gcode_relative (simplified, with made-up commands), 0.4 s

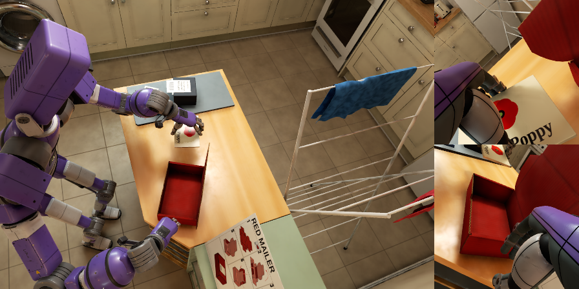R 477 -182 920, -3 8 -100, 42 91 6, 31, tips 15 24 124, 21 70 125, 4 70 125, -12 71 122. L 486 237 931, 2 1 -100, -98 -21 -3, 96, tips 15 12 123, 22 -105 125, 4 -104 125, -13 -104 122. Base. Camera 580 -431 1986, 3 51 -86, 99 12 11

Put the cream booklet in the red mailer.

T1 G91 G1 X0.0 Y0.0 Z0.0 A0.0 B0.0 C0.0 S30.9
T2 G91 G1 X2.0 Y-109.3 Z-5.3 A-0.9 B-0.2 C-5.4 S87.0
T2 M100 (index) -0.6 -1.4 -0.3
